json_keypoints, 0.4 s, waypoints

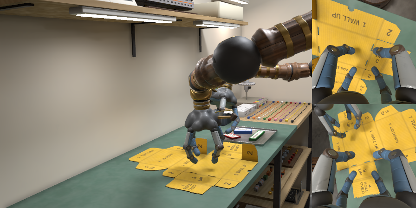R 728 -118 126, 0 56 -83, 44 -74 -50, 80, tips 0 -50 179, 49 0 179, 0 50 179, -49 0 179. L 685 97 72, -4 -7 -100, -88 48 0, 79, tips 0 49 179, 50 0 179, 0 -49 178, -49 0 179. Base. Camera 203 1202 472, 52 -84 -17, -85 -53 -3
{"right": {"points": [728.1, -184.9, 225.1, 706.1, -80.9, 150.5, 750.4, -155.0, 100.7], "thumb": [0.0, -49.6, 178.6], "index": [49.5, 0.0, 178.9], "middle": [0.4, 49.6, 179.0], "ring": [-49.5, 0.0, 178.9]}, "left": {"points": [689.6, 105.2, 191.1, 642.0, 120.4, 71.4, 728.7, 73.3, 71.6], "thumb": [0.0, 49.3, 178.7], "index": [49.6, 0.0, 178.9], "middle": [-0.1, -49.0, 178.4], "ring": [-49.2, 0.4, 179.3]}, "base": [0.0, 0.0, 0.000]}

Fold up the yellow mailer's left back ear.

{"right": {"points": [723.7, -166.7, 229.8, 678.4, -81.5, 142.7, 751.3, -138.7, 105.9], "thumb": [0.0, -49.8, 178.6], "index": [49.8, 0.0, 179.0], "middle": [0.4, 50.4, 178.4], "ring": [-49.8, 0.0, 179.0]}, "left": {"points": [685.6, 142.5, 196.6, 629.0, 126.7, 80.8, 727.4, 115.8, 76.7], "thumb": [0.0, 48.7, 178.6], "index": [49.8, 0.0, 178.8], "middle": [0.0, -48.9, 178.5], "ring": [-49.6, 0.4, 179.4]}}
